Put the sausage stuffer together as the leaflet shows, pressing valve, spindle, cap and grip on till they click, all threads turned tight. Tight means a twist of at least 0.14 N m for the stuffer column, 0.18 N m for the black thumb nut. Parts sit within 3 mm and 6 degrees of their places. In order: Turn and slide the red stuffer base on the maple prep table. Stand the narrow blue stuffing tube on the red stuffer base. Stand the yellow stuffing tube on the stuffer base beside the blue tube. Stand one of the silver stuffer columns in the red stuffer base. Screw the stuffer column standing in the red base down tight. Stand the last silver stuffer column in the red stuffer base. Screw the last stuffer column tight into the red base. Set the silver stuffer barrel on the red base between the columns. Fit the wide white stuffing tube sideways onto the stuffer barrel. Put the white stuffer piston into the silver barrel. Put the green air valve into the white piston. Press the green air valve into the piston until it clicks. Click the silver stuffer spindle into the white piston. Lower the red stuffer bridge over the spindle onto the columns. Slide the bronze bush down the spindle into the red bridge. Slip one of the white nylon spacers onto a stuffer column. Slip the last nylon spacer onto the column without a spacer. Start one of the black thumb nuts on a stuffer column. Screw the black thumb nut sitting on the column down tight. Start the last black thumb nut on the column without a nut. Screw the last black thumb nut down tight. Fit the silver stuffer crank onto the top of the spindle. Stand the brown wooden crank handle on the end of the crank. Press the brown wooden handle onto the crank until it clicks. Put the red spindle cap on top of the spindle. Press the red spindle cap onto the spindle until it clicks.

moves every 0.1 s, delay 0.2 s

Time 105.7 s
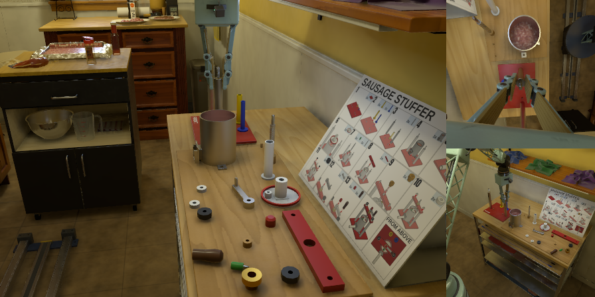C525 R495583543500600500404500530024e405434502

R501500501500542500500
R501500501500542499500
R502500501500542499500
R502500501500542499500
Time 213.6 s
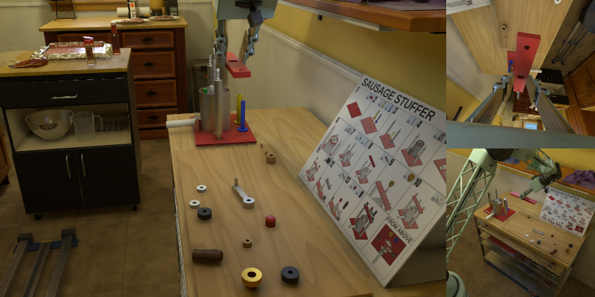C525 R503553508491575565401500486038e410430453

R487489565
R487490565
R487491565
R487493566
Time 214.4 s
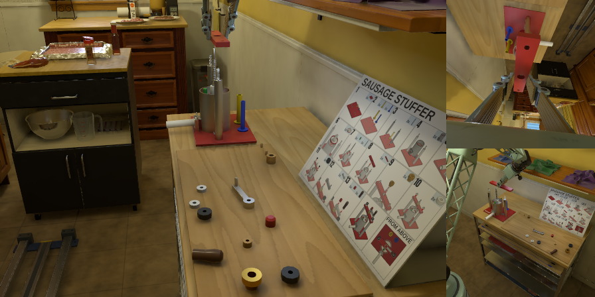C525 R494549558490575565401499486038e402426480

R498521513
R500519503
R501517500
R500516499
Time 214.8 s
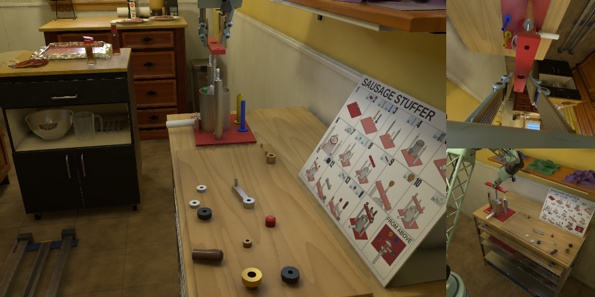C525 R493558567491574566401500486038e405429485

R500515499
R500512500
R500509500
hold
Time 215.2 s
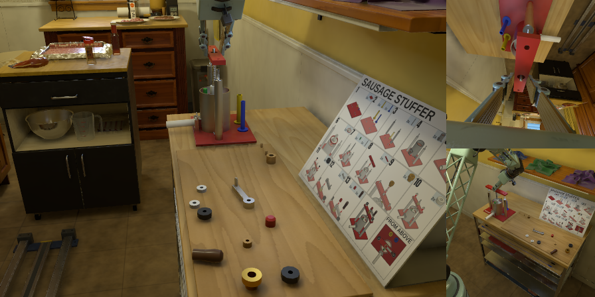C525 R493564567491574567401500486038e408432485

hold
hold
hold
R500500500500501499500
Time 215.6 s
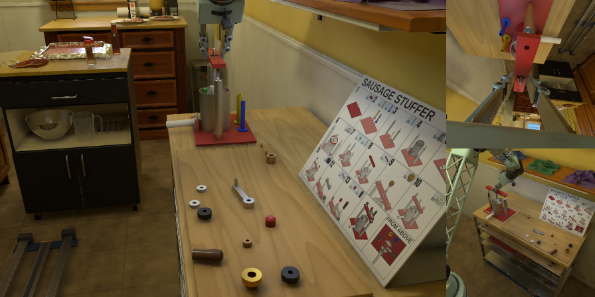C525 R493565566491574566401500487038e408432485

R500501500
R499501500
R500502500
R500502500
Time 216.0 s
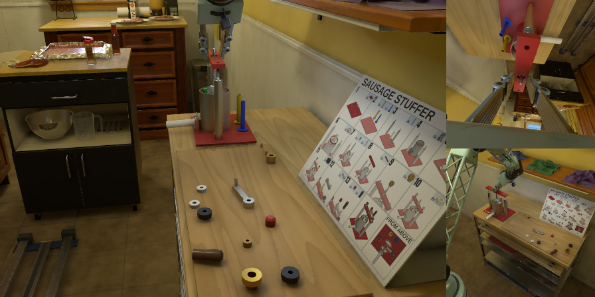C525 R492565567492574566401501487038e408432485

R500503500
hold
hold
hold
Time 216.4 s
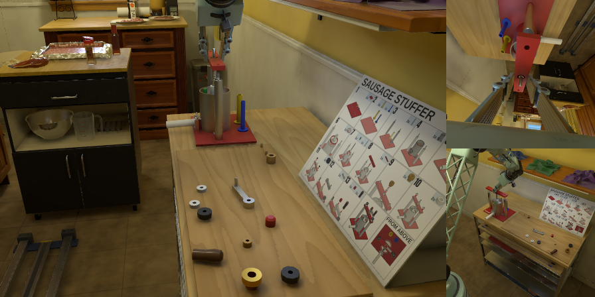C525 R492567567492574566401501487038e408432486

R500506500499500501500
R500513501
R501517501
R500515500
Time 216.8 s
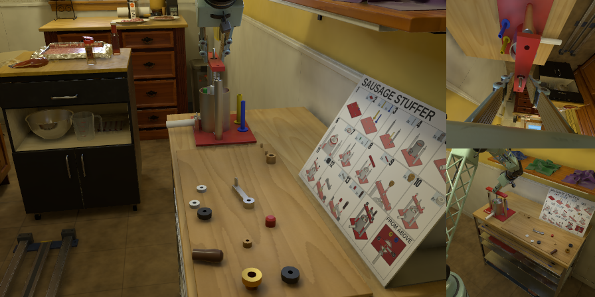C525 R492569567491575565401500487038e410433486

R500509499
R500504499
R500501499
hold
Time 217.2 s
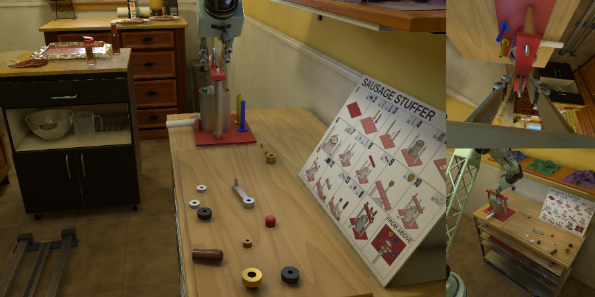C525 R493574567491575566401500487038e412435487

hold
R499500500500500500512
hold
R500500500
hold
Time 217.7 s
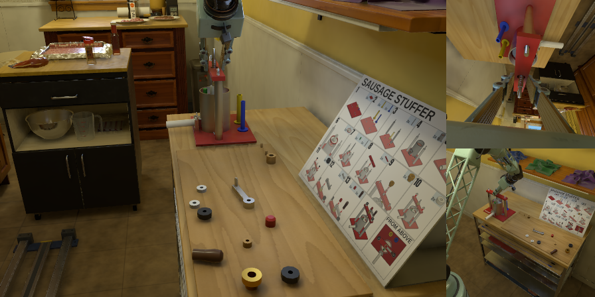C525 R492574567492575566401500487043e412435487

hold
hold
R500499499
R501494495
R502487488
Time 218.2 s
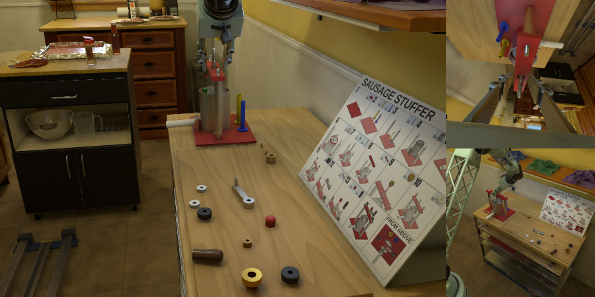C525 R493574567491575566401500487050e412435487

R503479476499500500500
R505476465498500500506
R506482455497500500500
R507493448496501501500
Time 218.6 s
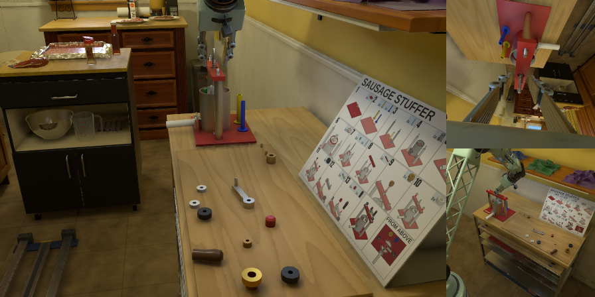C525 R494566557492576565401500488050e409431481

R507502445495501501500
R506507444494501501500
R506511445494501501500
R506513445493501501500
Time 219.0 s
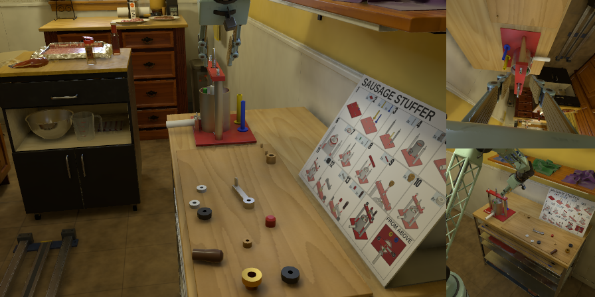C525 R496565535493579561401499490056e407429471

R506514445492501501500
R506514445491501500500
R506515445491502500500
R506515445491502500500
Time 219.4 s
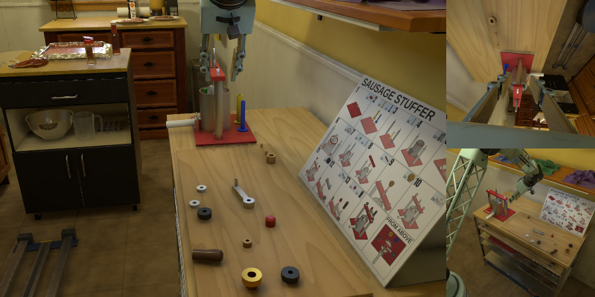C525 R498571508494585553400497492056e409429462

R507515446491502500500
R506515445490502500500
R506515445490502500500
R506515445490502500500
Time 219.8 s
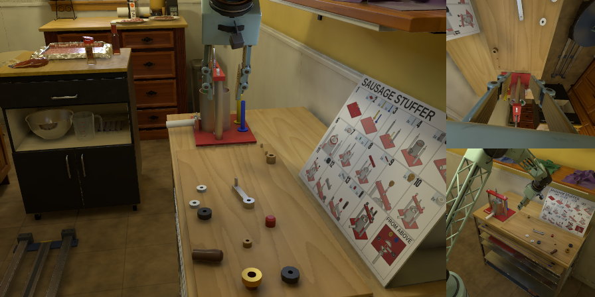C525 R500577485495590544400496496056e410430454

R507515445490502500500
R507515445490502500500
R506515445490502500500
R506515446490502500500
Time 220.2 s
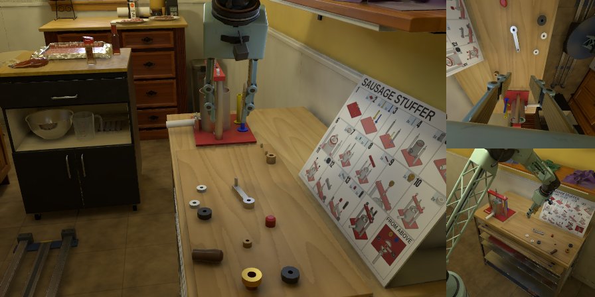C525 R503582465496594535400496499056e412433446

R506515446490502499500
R507515445490503499500
R506514445491503499500
R506515445491502499500
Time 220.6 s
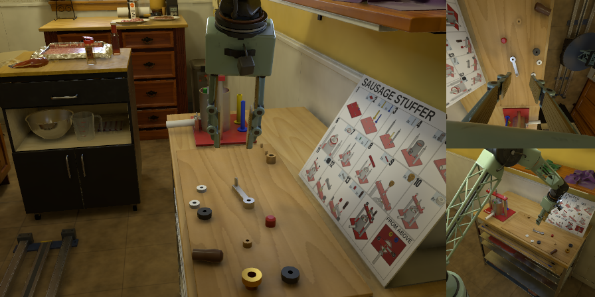C525 R505589439497597523400496503056e414435438

R506515445491502499500
R507515445491502499500
R506515445491502499500
R506517445492502499500
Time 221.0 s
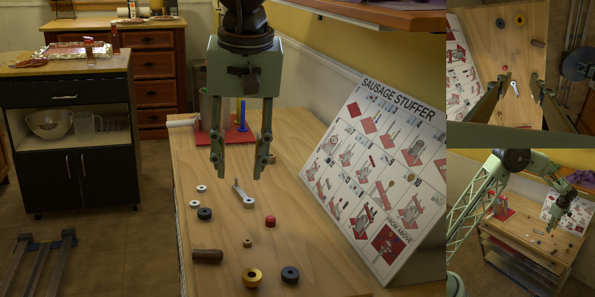C525 R507595415498599513400497507056e417440429

R507519446492502499500
R506522448493501499500
R505526453493501499500
R505529458494501498500
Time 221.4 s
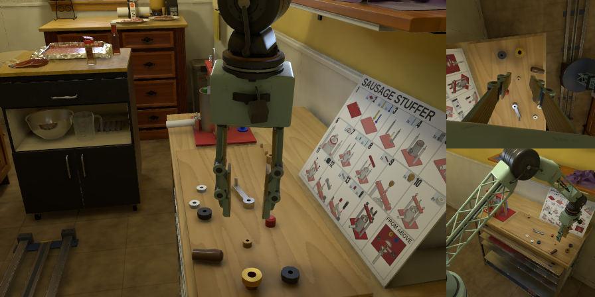C525 R509601396498600506400498509056e420446420

R504528473495501499500
R502522487
R501515497497500499500
R500509499
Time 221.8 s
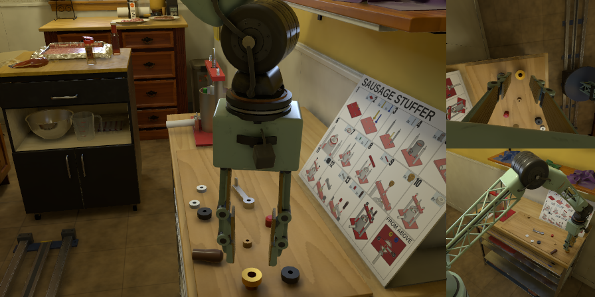C525 R510612383499600502401499510056e425453414

hold
hold
hold
R499508502
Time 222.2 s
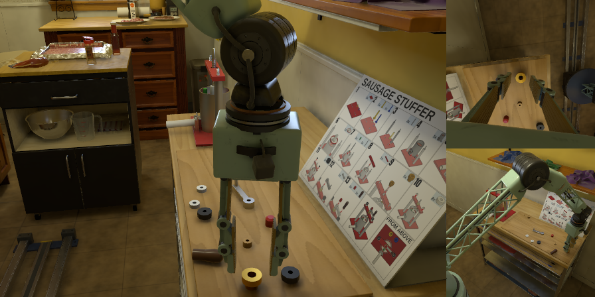C525 R510614383500600500401500510056e425454414

R499516502
R500518501
R500513500
R500506500
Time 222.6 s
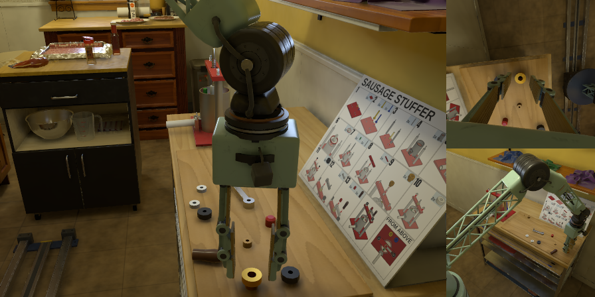C525 R510619383500600500401500510056e427456414

hold
hold
R500500500500500499460
R500500500500500499460
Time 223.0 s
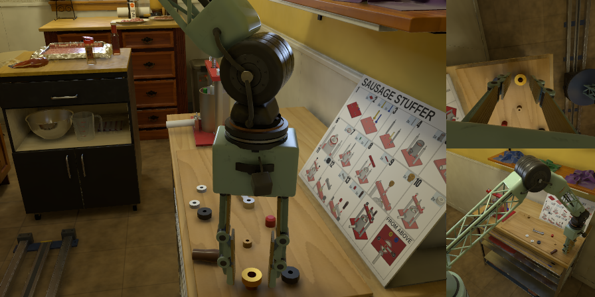C525 R510621383500600500401500510056e428457413

R500500500500500500460
R500500500500500500460
R500500500500500500463
hold
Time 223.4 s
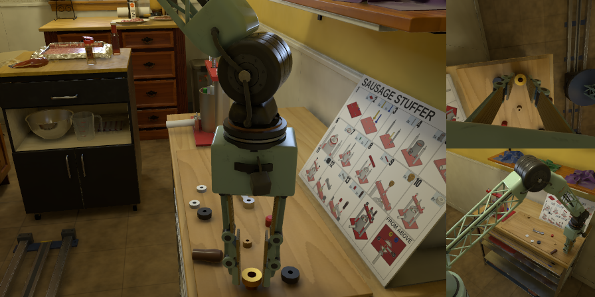C525 R510621383500600500401500510031e428457413

R501495501
R500486503
R499476511
R497468524
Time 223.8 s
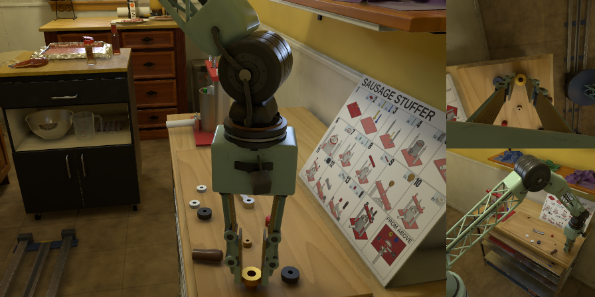C525 R510618384500600500401500510031e427455414

R495466537500499501500
R494467545500498501500
R495473550500498501500
R494476552501498502500
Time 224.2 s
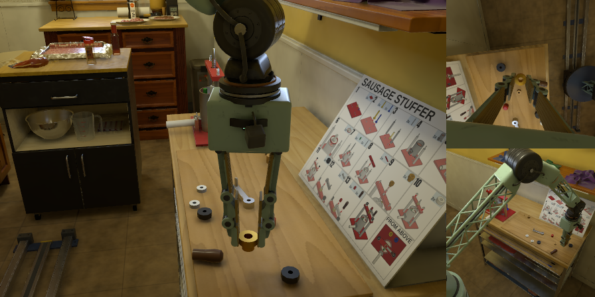C525 R508604400501600499400501509031e420445424

R494479553501498501500
R494480554502498501500
R494480554502498501500
R494480554501497501500
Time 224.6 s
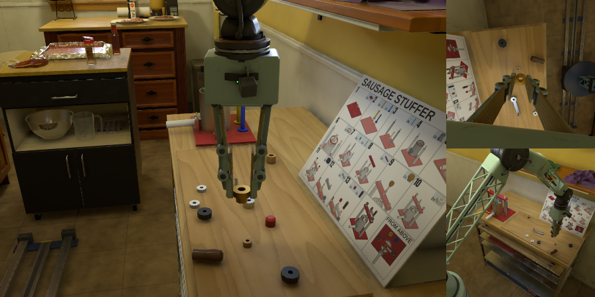C525 R506595420501600499400501506031e415436438

R494481554501497501500
R494480554502498501500
R494481554502498501500
R494480554502497501500
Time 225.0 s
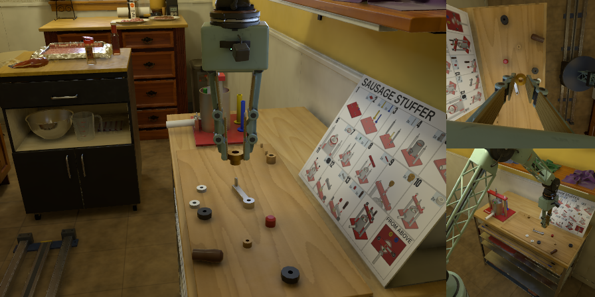C525 R504586446501600499400501502031e410430451

R494481554501497501500
R494480554501497501500
R494480554501497500500
R495481554502497500500
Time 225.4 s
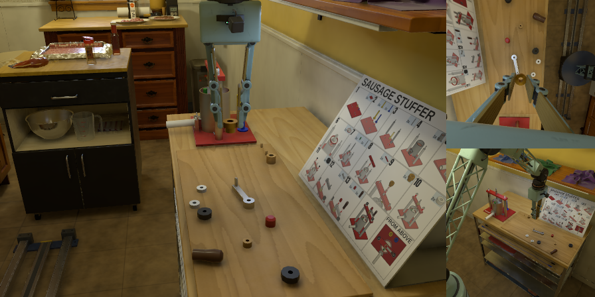C525 R502578466500600498400500499031e405426463

R494481554502498501500
R494480554502498501500
R495480554501497501500
R495481554501497500500
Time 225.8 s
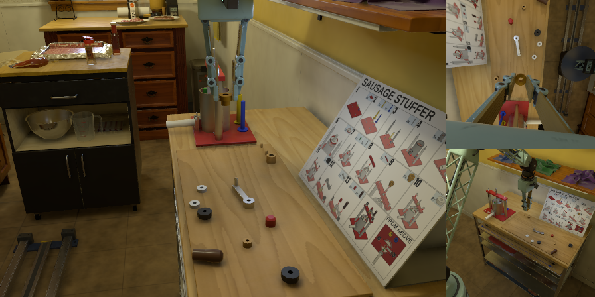C525 R499569492500600499400500494031e400424473

R495481554502497500500
R494481554
R494481554502498501500
R494481554501497501500
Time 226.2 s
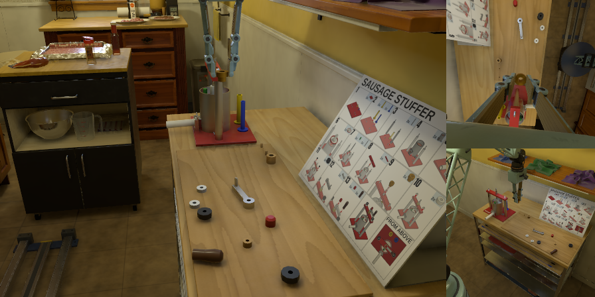C525 R497561515501600499400501491031e396423484

R495480554
R495481554501498500500
R494483554502498500500
R494484554502498500500
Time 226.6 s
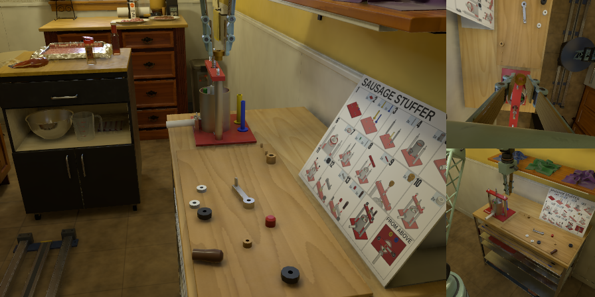C525 R496553535500600499401500488031e395424495

R494487554
R494492554501498500500
R495502545
R497512531
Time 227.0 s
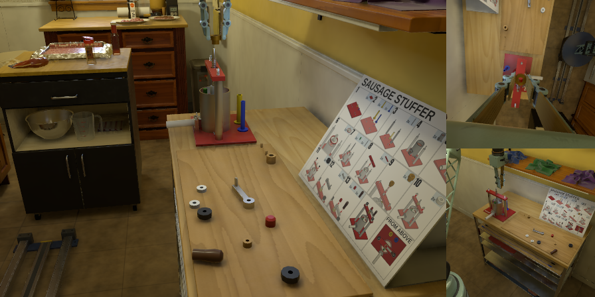C525 R493548559500600499401500485031e394427506

R499517516
R500516506
R500514500
R500513498
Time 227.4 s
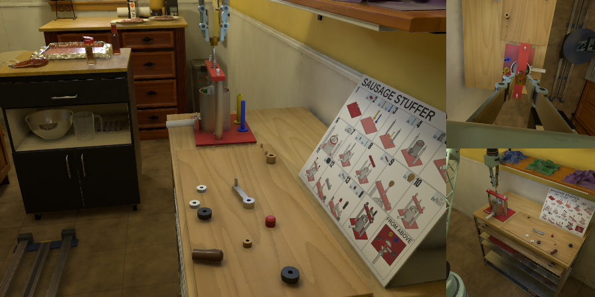C525 R493554568500600499401500485031e396431511

R500512499
R500510500
R500507500
hold
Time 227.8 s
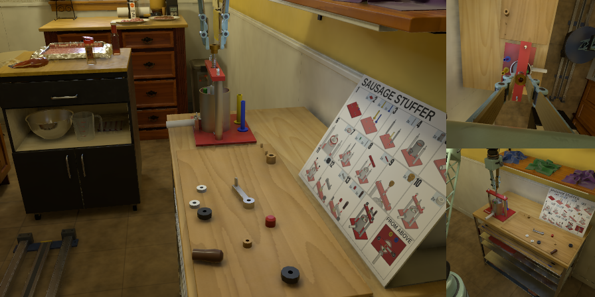C525 R493559567500600500401500485031e397432511

hold
hold
R499502500
R498504500
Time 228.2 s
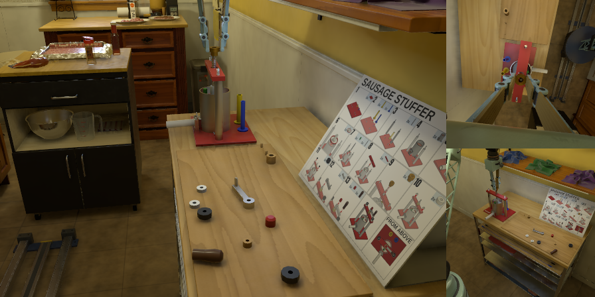C525 R493560567500600500401500485031e398432511

R499504500
R500503500
R500503500
R500503500
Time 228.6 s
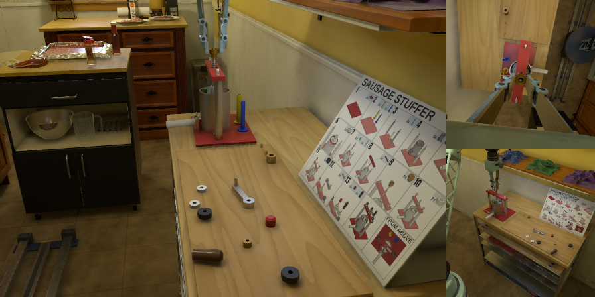C525 R492561567500600500401500485031e398432512

R500502500
hold
hold
hold
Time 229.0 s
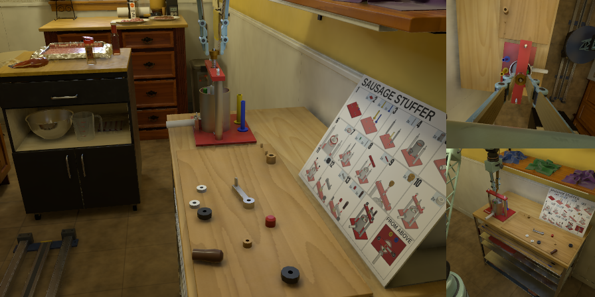C525 R492562568500600500401500485031e398433512

R500507500
R500514501
R500516501
R500512500
R500507500
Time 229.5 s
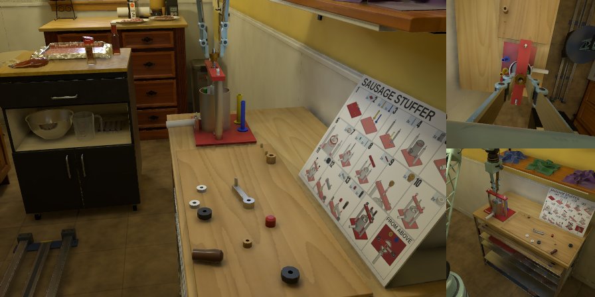C525 R492566568500600500401500485031e399434513

R500505500
R500503500
R500503500
hold
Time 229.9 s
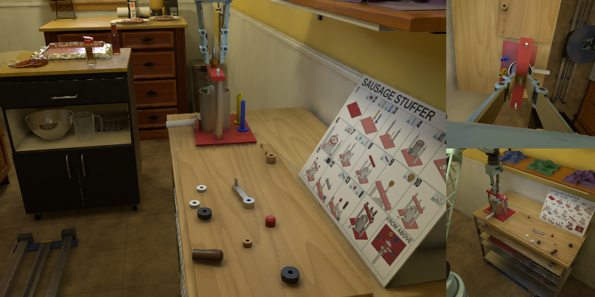C525 R492569568500600500401500485031e400435513

hold
hold
R500503500
R500506500
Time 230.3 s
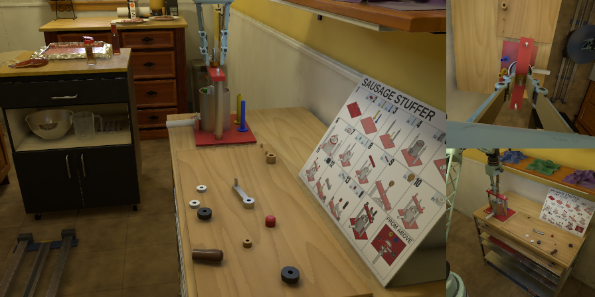C525 R492570568500600500401500485031e400435513

R500506500
R500503500
R500501500499500499500
hold
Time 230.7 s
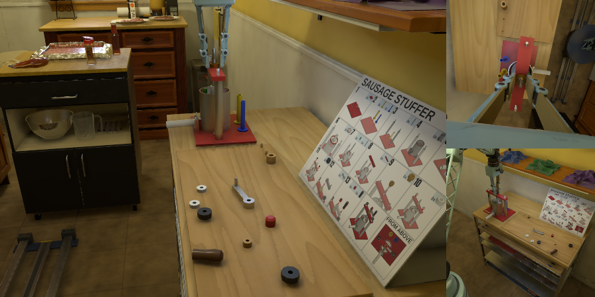C525 R492572568500600500401500485031e401436514

hold
hold
R500500500500500500515
hold
hold
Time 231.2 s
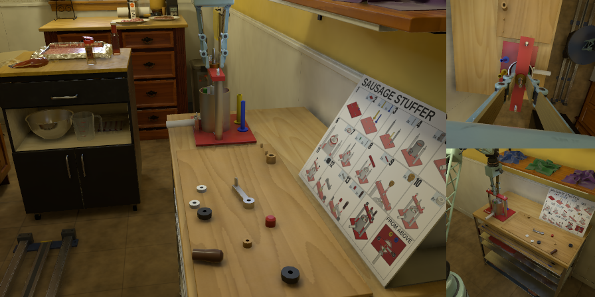C525 R492572568501600499401501485031e400435514

hold
R500499499
R500492499
R500483499
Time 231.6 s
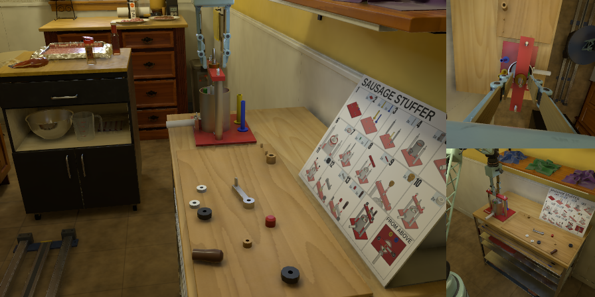C525 R492572568501600499401501485046e400435514

R500473493
R499469484500501501500
R498476467
R498488454500502501500
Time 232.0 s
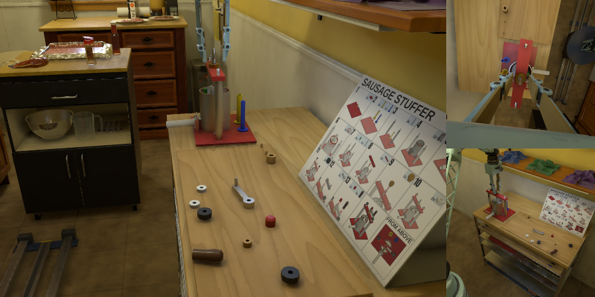C525 R492564566501600499401501485046e397431511

R498498446500503500500
R497503444500503500500
R496508444500503501500
R498512445499504501500
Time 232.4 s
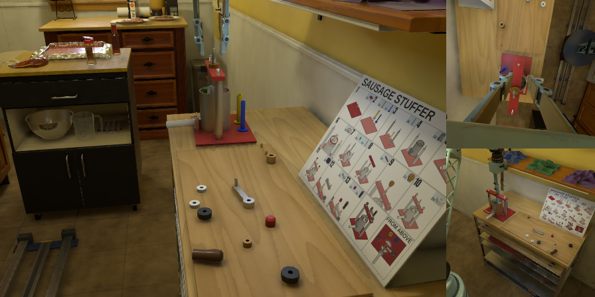C525 R490560543501600500401501489046e393424498

R498517447499504501500
R497519448498504500500
R498522449498504500500
R498526451499504500500
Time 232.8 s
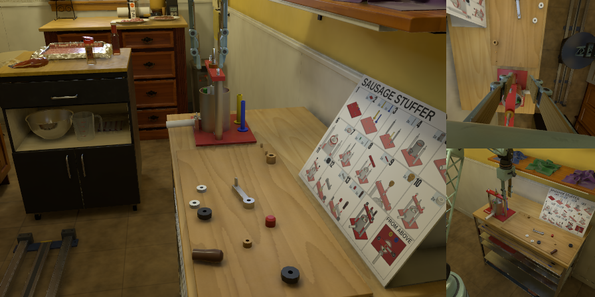C525 R489565523501600501400501493046e393421487

R498530452499504501500
R497531453498504501500
R498533455498504500500
R498534456498504500500
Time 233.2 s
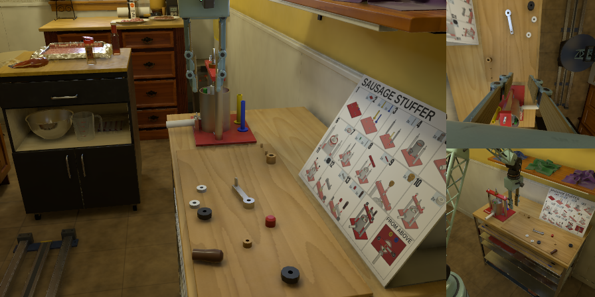C525 R488578499500600501400500500046e397422478

R498536457499504500500
R498538459499503500500
R498539460499503499500
R498540462499503499500
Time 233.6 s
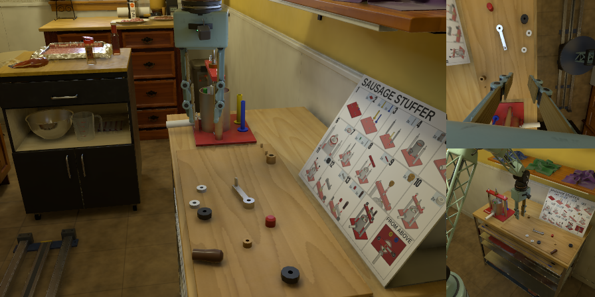C525 R486594481499600501400499506046e404426470

R499542466498503499500
R499541472
R499533483499501500500
R499524492499501500500
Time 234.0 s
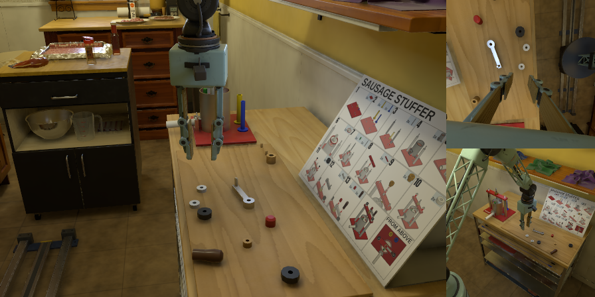C525 R486609468500600501400500509046e414433463

R500514497
R500508500
hold
hold
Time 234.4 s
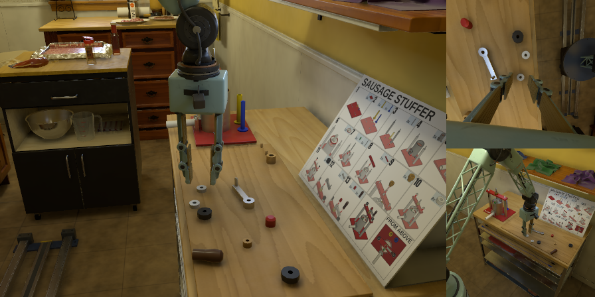C525 R485619464499600501401499510046e418438462

hold
hold
R500506500
R500511500500500499500
